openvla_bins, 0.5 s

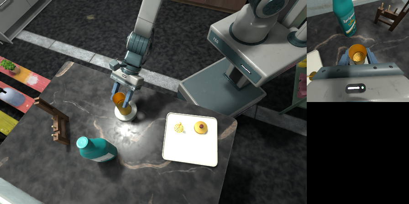R -130 -5 649, -37 85 37, -83 -48 29, 49. Camera 700, -7 -43 -90

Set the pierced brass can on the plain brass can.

128 127 125 127 128 128 148
